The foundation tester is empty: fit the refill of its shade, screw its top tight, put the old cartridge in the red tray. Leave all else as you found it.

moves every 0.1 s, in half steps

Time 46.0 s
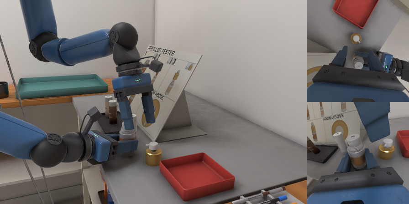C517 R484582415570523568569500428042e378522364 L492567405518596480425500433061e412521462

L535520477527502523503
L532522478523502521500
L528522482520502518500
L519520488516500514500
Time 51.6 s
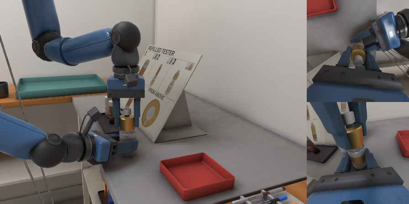C517 R484582415570523568569500428042e378522364 L482569413500600500400500500042e417520458

L502500502500538500500
L502500500500538500500
L502500500500538500500
L500500500500538500500
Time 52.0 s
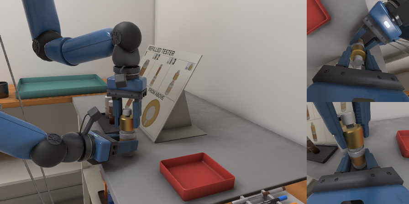C517 R484582415570523568569500428042e378522364 L482569413500600500404500529042e417520458

L500502500500540500500
L498504500500554500500
L498504500500572500500
L500502500500590500500
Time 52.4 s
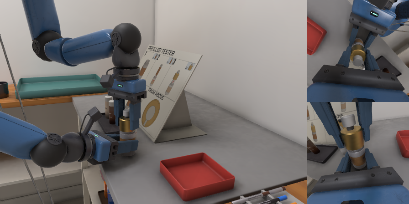C517 R484582415570523568569500428042e378522364 L482570413500600500425500566042e416520458

L500500500500600500500
L500500500500604500500
L500500500500604500500
L500500500500602500500
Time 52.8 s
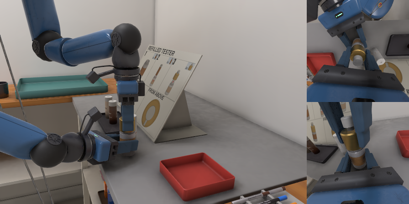C517 R484582415570522568569500428042e378522364 L482570413500600500492500600042e417520458

L500500500500602500500
L500500500500602500500
L500500498500602500500
L500500498500602500500
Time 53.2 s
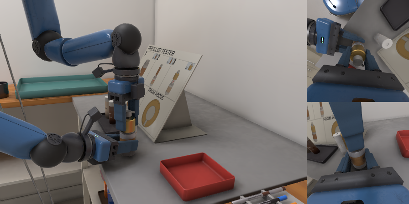C517 R484582415570522568569500428042e378522364 L482570413500600500564500577042e417520458

L500500498500602498500
L500500500500602498500
L500500500500602500500
L502500500500602500500
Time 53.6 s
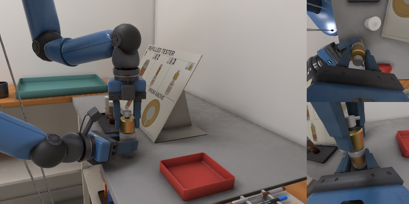C517 R484582415570522568569500428042e378522364 L482570413500600500600500510042e417520458

L500500498500602500500
L500500498500602498500
L500500500500602498500
L500500500498602500500
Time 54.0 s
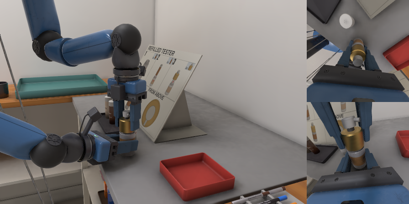C517 R484582415570522568569500428042e378522364 L482570413500600500578500437042e417520458

L500500500500600500500
L500500498500602498500
L500500500500602500500
L500500500500602500500
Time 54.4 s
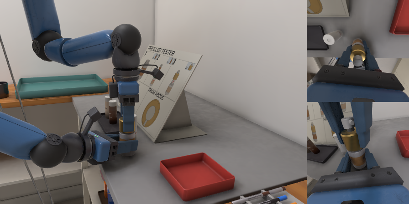C517 R484582415570522568569500428042e378522364 L482570413500600501512501401042e417520458

L500500500498594500500
L500500500498558500500
L500500500500522500500
hold
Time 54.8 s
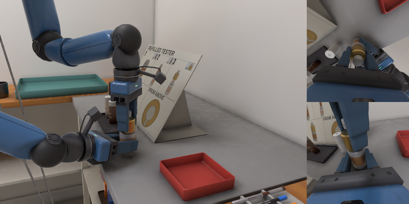C517 R484582415570523567569500428042e378522364 L482570413500600500467500406042e417520458

hold
L500500500500496500512
L500500500500492500500
L500500500500484500500
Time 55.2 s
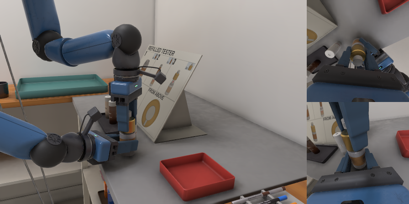C517 R484582415570523568569500428042e378522364 L482570413500600500469500405042e417520458

L500500500498472500500
L500500500500440498500
L500500500500408500500
L500500500500396500500
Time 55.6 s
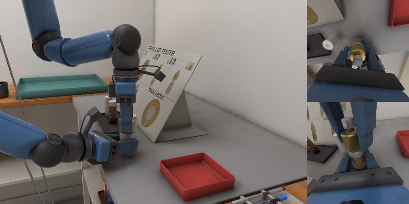C517 R484582415570523568569500428042e378522364 L482570413500600500513500401054e417520458

L500498500500394500500
L500498500500394500500
L500500500500394500500
L500500500500392500500
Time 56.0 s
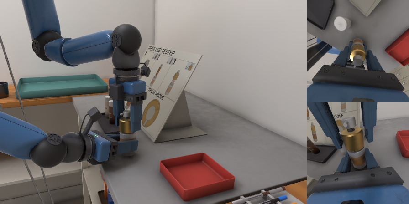C517 R484582415570523568569500428042e378522364 L482570413500600500581500441054e417520458

L500500500500392500500
L500500500500394500500
L500500500500394500500
L500500500500392500500
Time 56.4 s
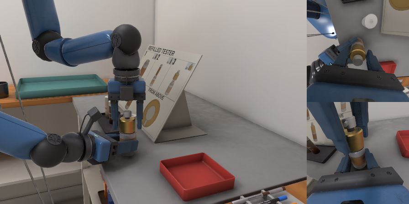C517 R484582415570523568569500428042e378522364 L482570413500600500598500518054e417520458

L500500500500392500500
L500498500500392500500
L500498500500394500500
L500500500500394500500
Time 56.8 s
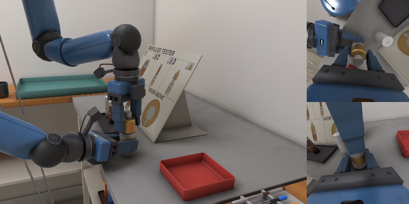C517 R484582415570523568569500428042e378522364 L482570413500600500554500584054e417520458

L498500500500394500500
L500500500500392500500
L500500500498394500460
L500500500498406500460
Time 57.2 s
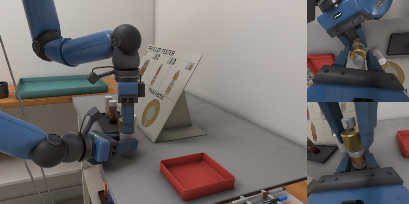C517 R484582415570523568569500428042e378522364 L482570412500600500476500597054e417520458

L500500502500420500460
L500498500500450500460
L500498500500480500490
L500498500500506500490
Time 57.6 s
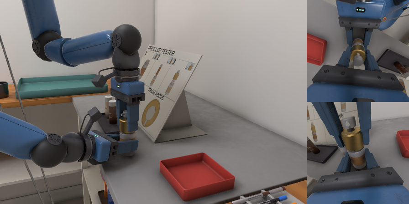C517 R484582415570523568569500428042e378522364 L482570413500600500440500580042e417520458

L500498500500526500490
L500498500500560500500
L500500500500590500500
L500500500500602500500
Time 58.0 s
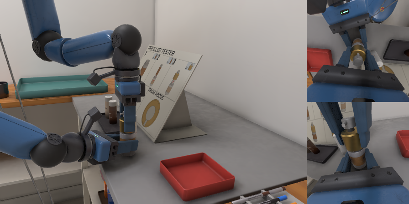C517 R484582415570522568569500428042e378522364 L482570413500600500479500598042e417520458

L500500500500606500500
L500500500500606500500
L500500500500606498500
L500500500500606498500
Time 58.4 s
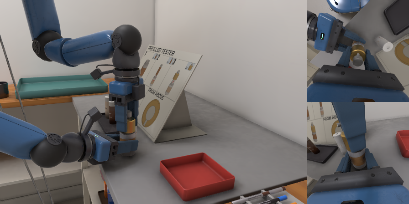C517 R484582415570522568569500428042e378522364 L482570413500600500556500583042e416520458

L500500500500606500500
L500500498500606500500
L500500498500606498500
L500500500500606498500
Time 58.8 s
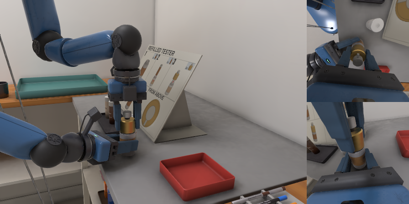C517 R484582415570522568569500428042e378522364 L482571413500600500598500517042e417520458

L500500500500606500500
L500500500500606500500
L500498500500606498500
L500498500498606498500
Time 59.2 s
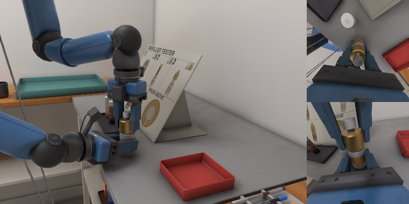C517 R484582415570522568569500428042e378522364 L482571413500600500581500441042e417520458

L500500500498604500500
L500498498500606500500
L500498498500606498500
L500500498498606500500
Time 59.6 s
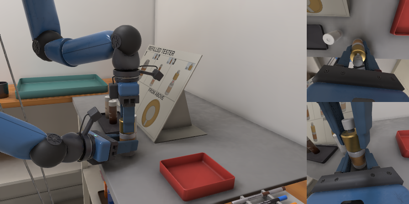C517 R484582415570522567569500428042e378522364 L482571413500600501514501401042e417520458

L500498500498598500512
L500498500498558500500
L500498500498514500500
L500498500500488500500
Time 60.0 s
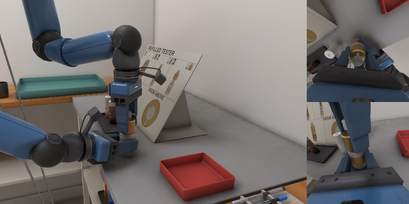C517 R484582415570523567569500428042e378522364 L482571413500600500469500405054e417520458

L498500500500470500500
L500500500500440500500
L500500500500410500500
L500500500500396500500
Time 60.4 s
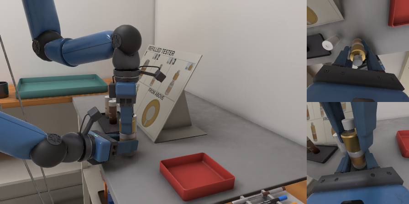C517 R484582415570523568569500428042e378522364 L482571413500600500512500401054e417520458

L500500500500392500500
L500500500500392500500
L500500500500394500500
L498500500500394500500
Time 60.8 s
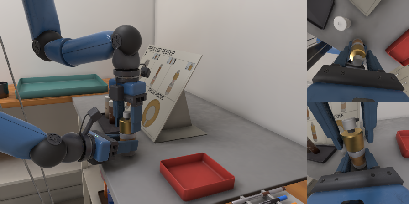C517 R484582415570523568569500428042e378522364 L482571412500600500581500441054e417520458

L500500500500392500500
L500500500500392500500
L500498500500394500500
L500498500500394500500
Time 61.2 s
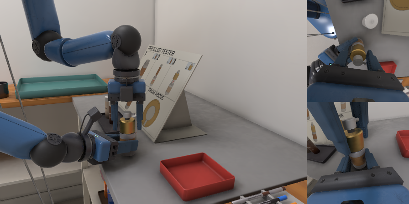C517 R484582415570523568569500428042e378522364 L482571412500600500598500518054e416520458

L500500500500392500500
L500500500500392500500
L500500500500394500500
L500500500500394500500
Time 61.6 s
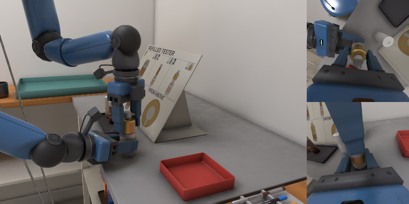C517 R484582415570523568569500428042e378522364 L482571412500600500554500584054e416520458

L500500500500392500500
L500498502500392500500
L500498502500394500500
L500500500498394500500
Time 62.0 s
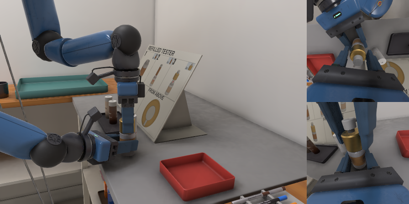C517 R484582415570523568569500428042e378522364 L482571413500600500476500597054e417520458

L500500500498392500500
L500500500500392500500
L500500500500394500500
L500500500500394500500
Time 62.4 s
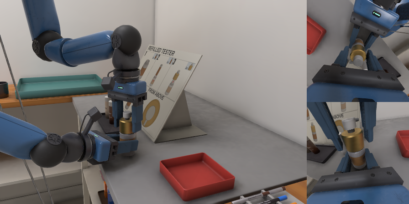C517 R484582415570523568569500428042e378522364 L482571413500600500413500549054e417520458

L498500500500394500500
L498498500500392500500
L500498500500394500483
L500500500500406500500
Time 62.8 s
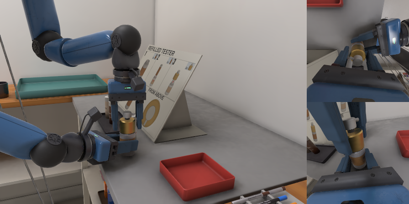C517 R484582415570523568569500428042e378522364 L482571413500600500405500470054e416520458

L500500500500422500500
L500500500500454500500
L500500500500484500500
hold
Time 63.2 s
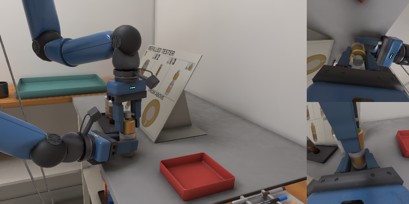C517 R484582415570522568569500428042e378522364 L482571413500600500422500437042e417520458

hold
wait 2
L500500500500522500500
L500500500500548500500
L500500500500576500500
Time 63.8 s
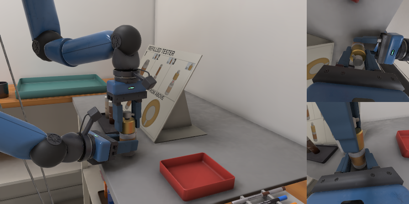C517 R484582415570522568569500428042e378522364 L482571413500600500412500452042e417520458

L500500500500596500500
L500500500500606500500
L500500500500608500500
L500500500500606500500
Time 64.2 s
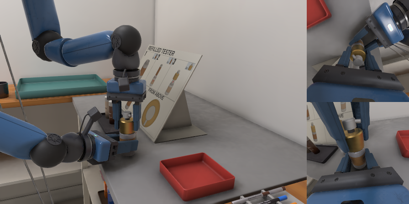C517 R484582415570522568569500428042e378522364 L482571413500600500404500527042e417520458

L500500500500606500500
L500500500500608500500
L500500500500608500500
L502500500500608500500
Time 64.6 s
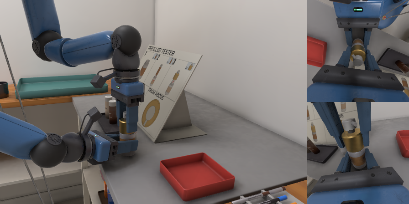C517 R484582415570522568569500428042e378522364 L482571413500600500453500588042e417520458

L502500500500608500500
L500500500500608498500
L500500500500608498500
L500500500500606500500
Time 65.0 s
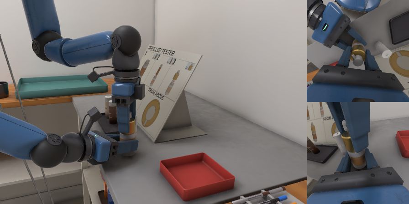C517 R484582415570522568569500428042e378522364 L482571413500600500533500594042e416520458

L500500500500606500500
L500500498500608500500
L500500498500608500500
L500500500498608500500
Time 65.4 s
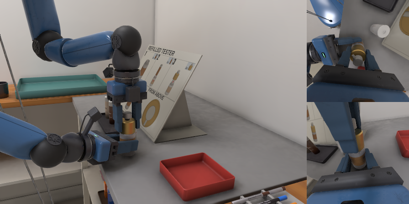C517 R484582415570522568569500428042e378522364 L482571413500600501591500541042e417520458

L500500500498604500500
L500500498500588500500
L500500498500570500500
L500500500498562500500
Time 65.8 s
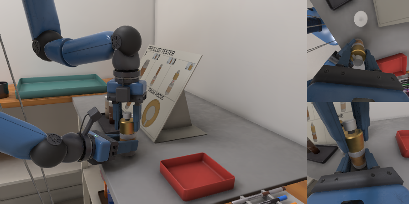C517 R484582415570522567569500428042e378522364 L482571413500600501597500475042e417520458

L500500500498560500500
L500500498500560500500
L500500498500560500500
L500500500500546500500
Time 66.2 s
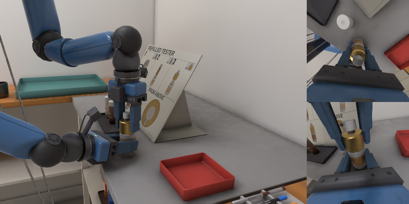C517 R484582415571522566568500427042e378522364 L482571413499600501577501436043e417520458

R500500500500498500500 L500500500500478500500
hold
hold
hold
hold
